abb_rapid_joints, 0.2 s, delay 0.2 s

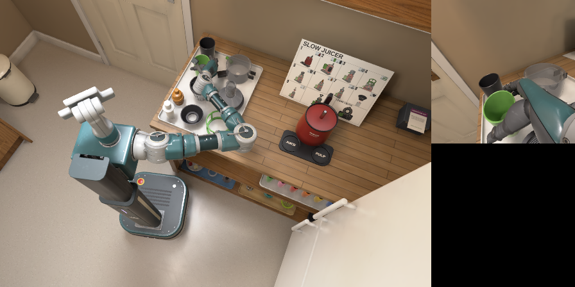R joints 63 74 -71 119 26 -49 133, 602 -249 908, 59 55 -59, 68 -73 0, 96, tips 15 -11 124, 21 104 125, 4 104 125, -12 105 122, -28 103 103. Torso joints 578. Base. Camera -340 -443 2151, 38 5 -92, 13 -99 0
MoveAbsJ [62.8,74.1,-71.0,118.5,26.1,-48.9,132.8], vmax, fine, tool0;
g_MoveTo 96.0;
Set_thumb [14.9,-10.6,123.5];
Set_index [21.1,104.3,124.7];
Set_middle [4.0,104.2,125.3];
Set_ring [-12.5,104.7,121.7];
Set_little [-28.2,103.1,102.9];
Set_torso [578.0];
Set_base [0.0,0.0,0.0];

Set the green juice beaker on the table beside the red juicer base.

MoveAbsJ [61.8,72.7,-71.1,117.7,24.3,-49.0,133.8], vmax, fine, tool0;
Set_thumb [15.1,-10.5,123.4];
Set_index [21.1,103.7,125.1];
Set_middle [3.9,104.3,125.3];
Set_ring [-12.5,104.7,121.6];
Set_little [-28.1,103.4,103.2];
Set_base [0.0,-0.1,0.0];
